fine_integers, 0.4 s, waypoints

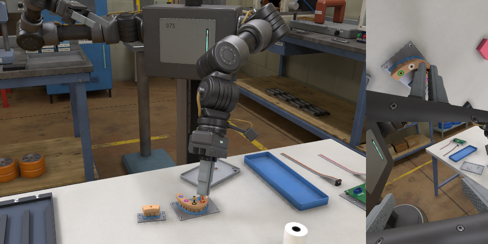R 378 -227 340, -8 90 -42, 99 13 10, 110. L 798 228 55, 47 -2 -88, 87 -19 46, 6. Camera 1465 377 480, -89 -26 -37, -28 96 0
37759,-22673,33989,-13648,-16684,-9902,11000,79801,22771,5450,21392,17632,5153,594

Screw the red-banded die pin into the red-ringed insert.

37861,-22670,33952,-13655,-16678,-9892,11000,79781,22864,5230,26225,11415,6284,1184
